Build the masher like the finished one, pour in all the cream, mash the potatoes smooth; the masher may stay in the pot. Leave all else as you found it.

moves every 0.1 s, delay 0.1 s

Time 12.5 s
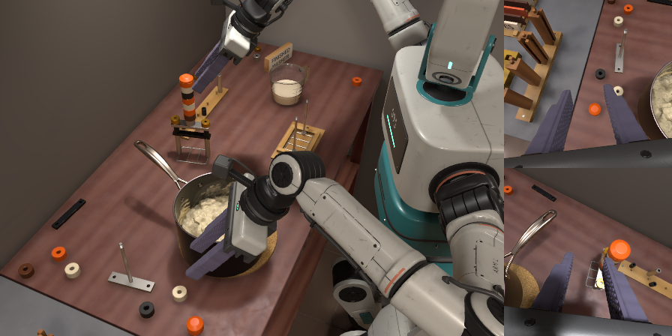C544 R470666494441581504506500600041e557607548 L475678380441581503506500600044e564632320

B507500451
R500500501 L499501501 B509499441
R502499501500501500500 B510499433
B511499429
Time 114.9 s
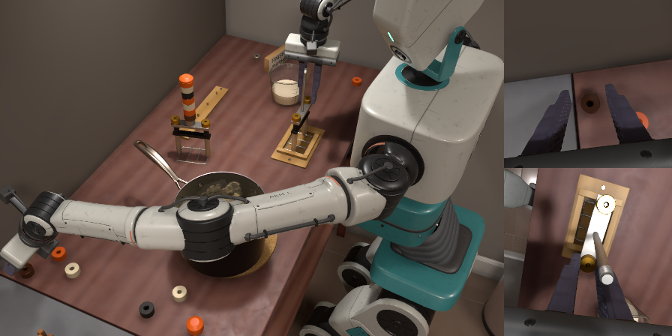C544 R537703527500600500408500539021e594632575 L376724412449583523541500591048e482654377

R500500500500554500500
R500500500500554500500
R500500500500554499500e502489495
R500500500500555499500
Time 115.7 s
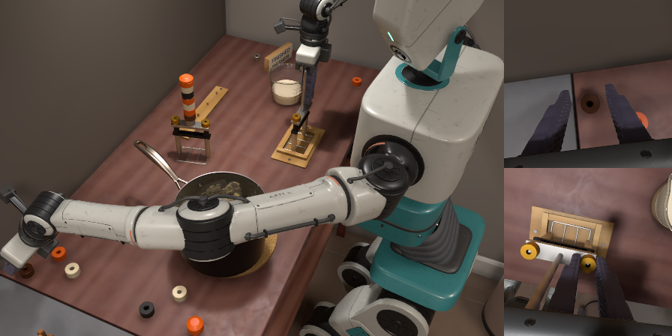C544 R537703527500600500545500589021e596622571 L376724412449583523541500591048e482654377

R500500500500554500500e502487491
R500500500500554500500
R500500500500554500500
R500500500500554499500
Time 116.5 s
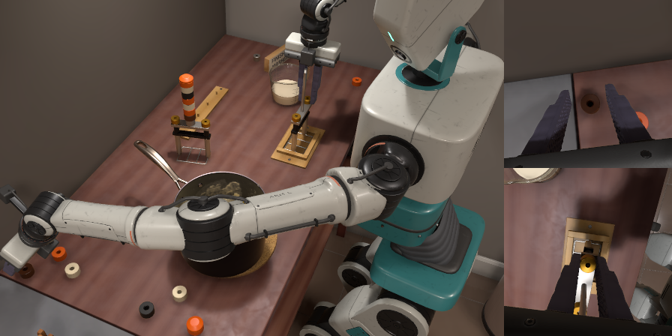C544 R537703527499600500587500451021e598610563 L376724412449583523541500591048e482654377

R500500500500511499500
R500500500500502500500
hold
R500500500
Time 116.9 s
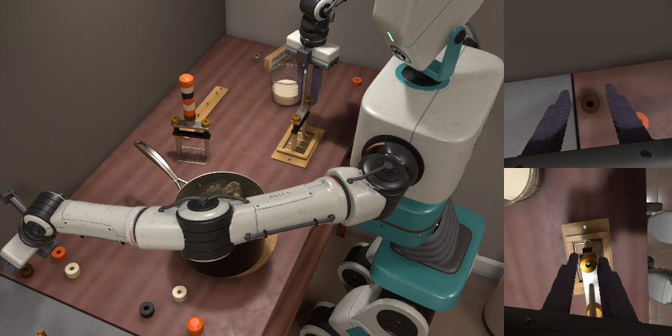C544 R537703527500600500576500435027e597608561 L376724412449583522541500591048e482654377

hold
hold
R500500500500477500500
R500500500500455500500
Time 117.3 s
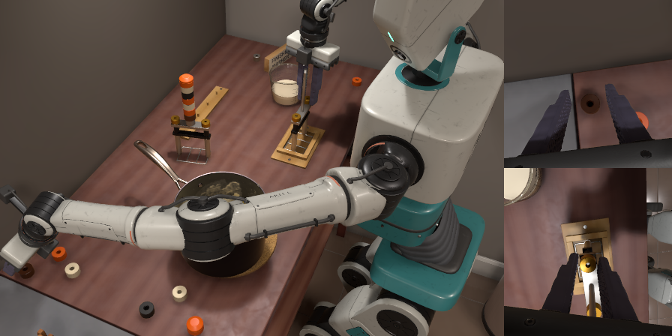C544 R537703527500600500579500439027e598608561 L376724412449583523541500591048e482654377

R500500500500447500500
R500500500500446500500
R500500500500446500500e498513509
R500501500500446500500
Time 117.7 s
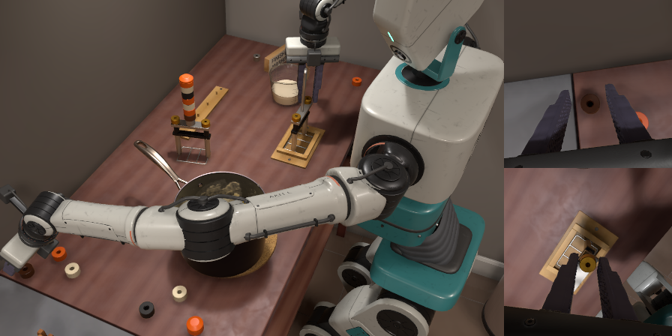C544 R537703526500600500599500514027e597614566 L376724412449583523541500591048e482654377

R500500500500446500500
R500500500500446500500
R500500500500446501500e499511507
R500501500500446500500
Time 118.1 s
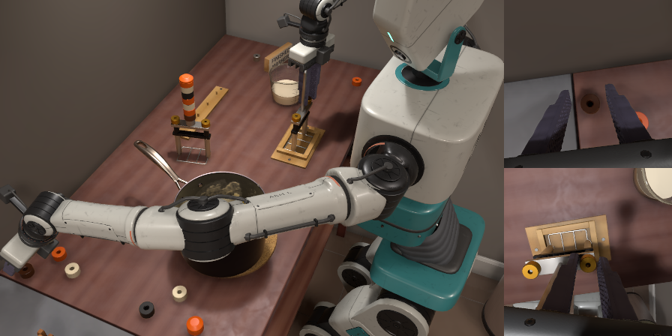C544 R537703527500600500558500581027e596620570 L376724412449583523541500591048e482654377

R500500500500446500500
R499500500499446500500
R500500500499446500500e499510504
R500500500500446500500
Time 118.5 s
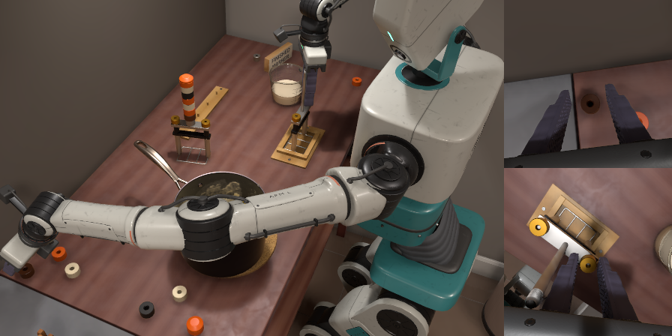C544 R537703526500600500491500600027e595626573 L376724412449583523541500591048e482654377

R500500500500446500500
R500500500500446500500
R500500500500446500500e499508504
R500500500500446500500
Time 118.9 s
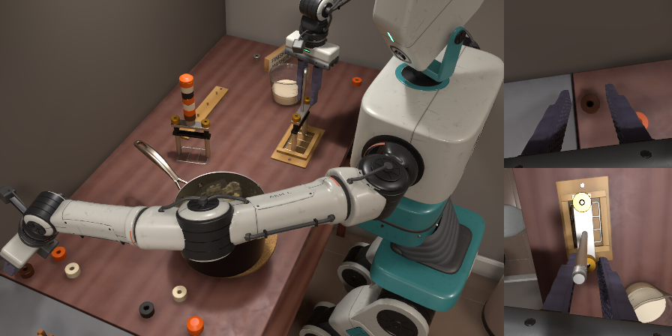C544 R537703527500600500416500554027e594631575 L376724412449583522541500591048e482654377

R500500500500446500500
R500501500500446500500e499509503
R500500500500446500500
R500500500500446500500
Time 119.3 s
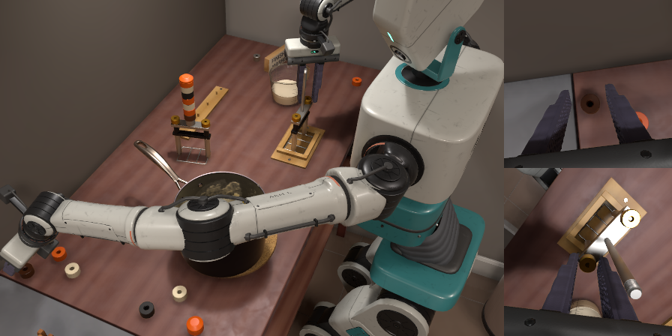C544 R537703527500600500403500475027e593634576 L376724412449583523541500591048e482654377

R500500500500446500500e499508503
R500500500500446500500
R500500500500446500500e498506501
R500500500500446500500
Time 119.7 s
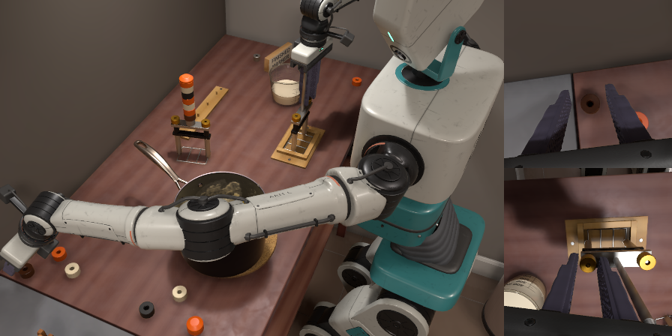C544 R537703527500600500443500418027e592638577 L376724412449583523541500591048e482654377

R500500500500446500500
R500500500500450500500
R500500500500468500500e499502500
hold
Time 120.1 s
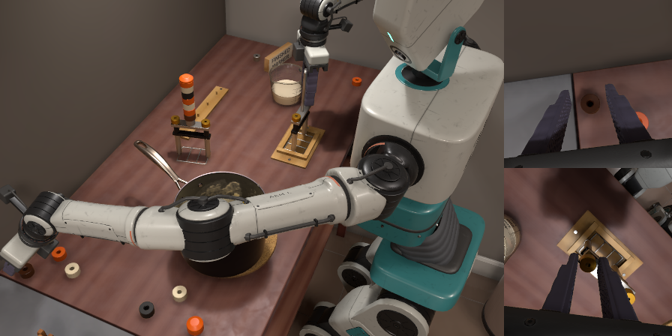C544 R537703527500600500524500403027e592642578 L376724412449583522541500591048e482654377

hold
R500500500500500500473
hold
hold
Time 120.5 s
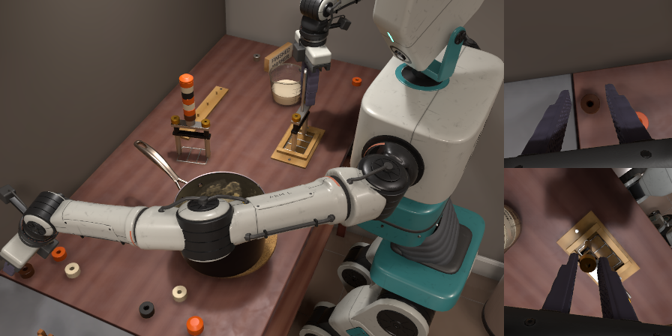C544 R537703527500600500528500404027e592641578 L376724412449583523541500591048e482654377

hold
hold
hold
R500500500500523500500
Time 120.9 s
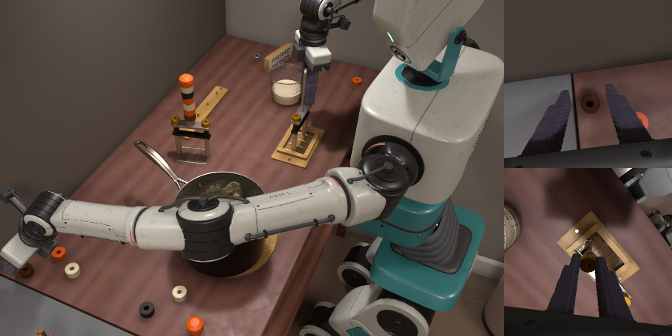C544 R537703527500600500528500404021e592641578 L376724412449583523541500591048e482654377

R500500500500545500500
R500500500500553500500e502491498
R500500500500554500500
R500500500500555500500
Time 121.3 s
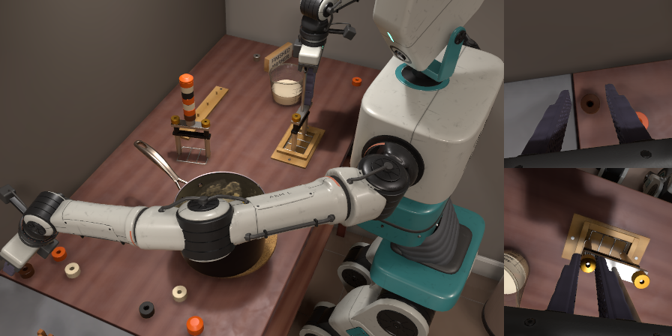C544 R537703527500600500466500406021e592639577 L376724412449583523541500591048e482654377

R500500500500554499500e501491498
R500500500500554499500
R500501500500554500500
R500501500500554500500e502491497
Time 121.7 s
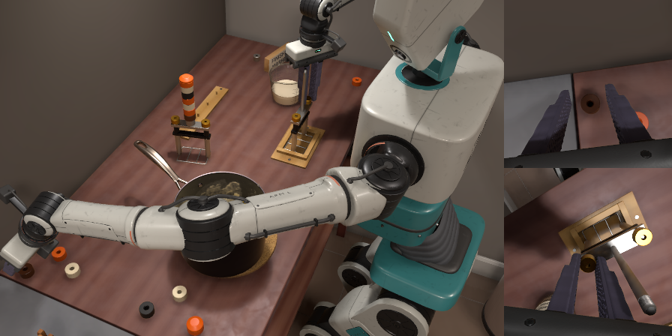C544 R537703527500600500408500461021e593636577 L376724412449583523541500591048e482654377

R500501500500554499500
R500501500500554499500
R500501500500554500500e502490496
R500501500500554500500
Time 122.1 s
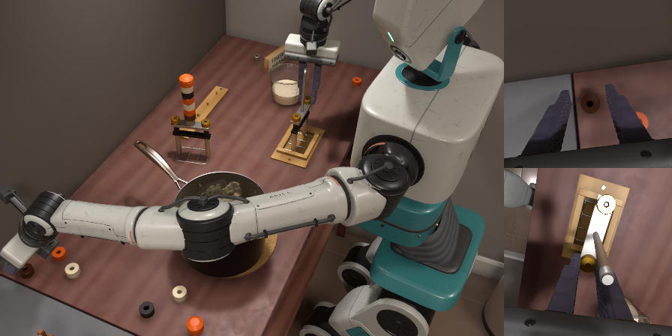C544 R537703527500600500408500539021e594632576 L376724412449583523541500591048e482654377

R500501500500554500500
R500501500500554500500e501489495
R500501500500554499500
R500501500500555499500
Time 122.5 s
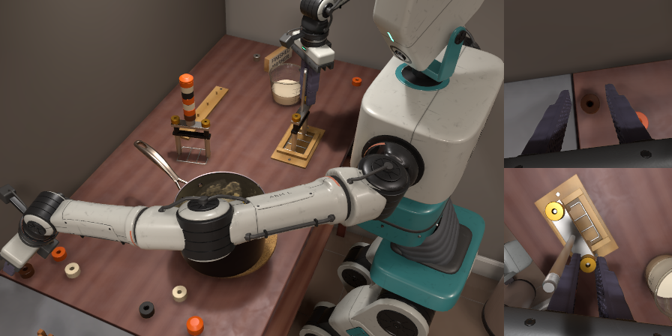C544 R537703527500600500465500594021e595628574 L376724412449583523541500591048e482654377

R500501500500555500500e502488494
R500501500500554500500
R500501500500554500500
R500501500500554500500e502487493
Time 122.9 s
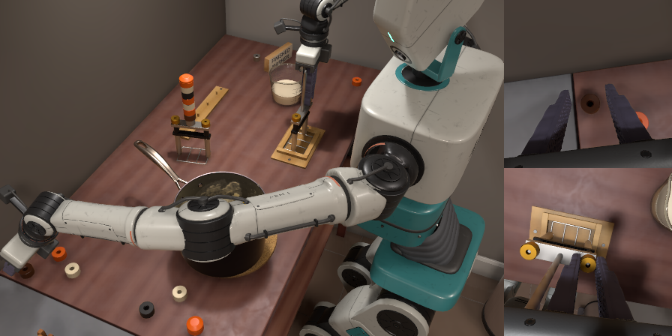C544 R537703527500600500545500589021e596623572 L376724412449583523541500591048e482654377

R500501500500554500500
R500501500500554500500
R500501500500554499500
R500501500500554499500e501484488
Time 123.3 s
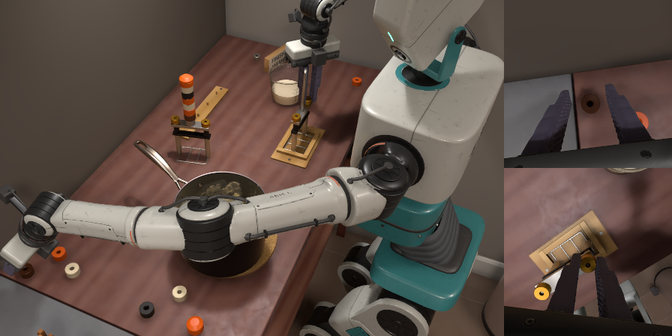C544 R537703527500600500596500529021e597617569 L376724412449583523541500591048e482654377

R500501500500554500500
R500501500500554500500
R500501500500550499510
R500501500500531499506
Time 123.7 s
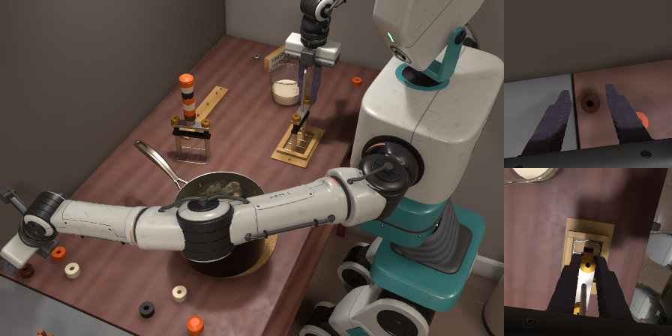C544 R537703527500600500587500451021e597611564 L376724412449583523541500591048e482654377

R500501500500511500500
R500501500500502500500
hold
hold
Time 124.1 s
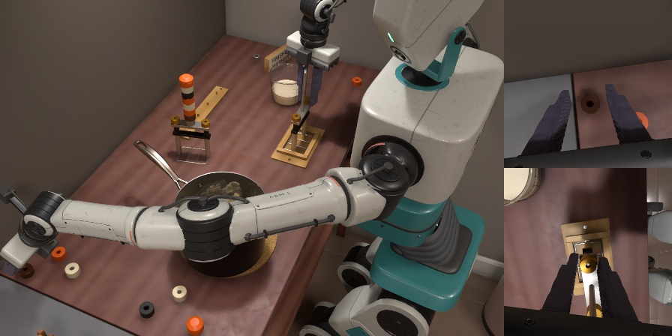C544 R537704527500600500576500435027e597609562 L376724412449583523541500591048e482654377

hold
hold
R500500500500477500500
R500500500500455500500
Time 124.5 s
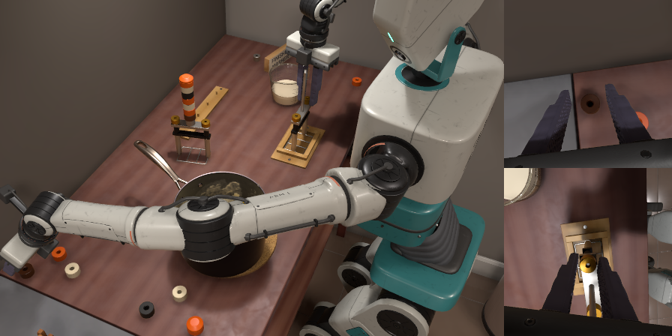C544 R537704527500600500579500439027e597609562 L376724412449583523541500591048e482654377

R500500500500447500500
R500500500500446500500e498513510
R500500500500446500500
R500500500500446501500
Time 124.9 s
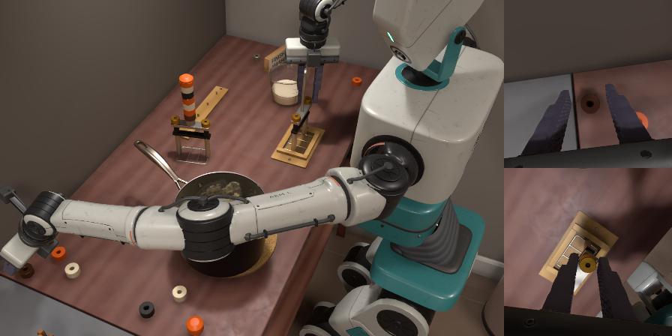C544 R537704526500600500599500514027e596615567 L376724412449583523541500591048e482654377

R500500500500446501500
R500500500500446500500e498511507
R500500500500446500500
R500500500500446500500
